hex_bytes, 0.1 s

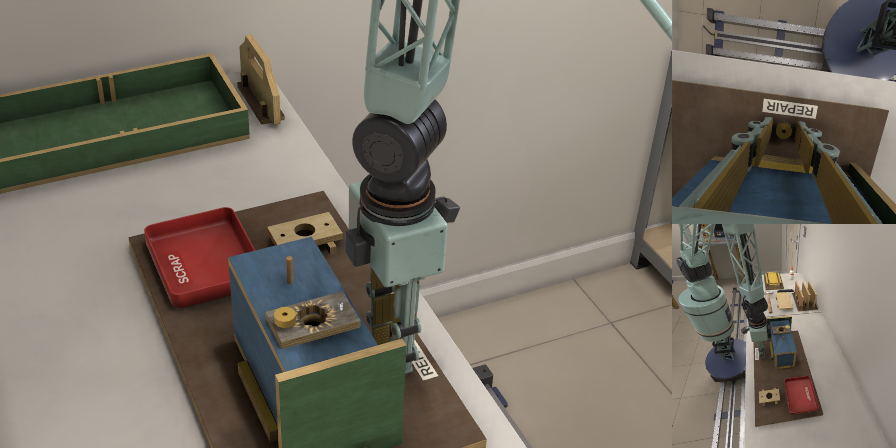R 72 1049 1066, 0 100 0, 37 0 -93, 43. Camera 1094, 0 62 78, 100 0 0

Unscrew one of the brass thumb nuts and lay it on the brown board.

8018017A4800800800C00
